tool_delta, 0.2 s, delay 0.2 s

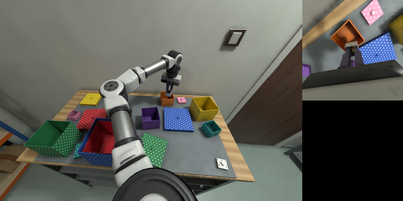R 119 452 561, -1 100 -1, 92 1 -39, 12. Base. Camera 587, 0 69 72, 100 0 0

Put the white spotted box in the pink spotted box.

R441412503500499495505 B500500500
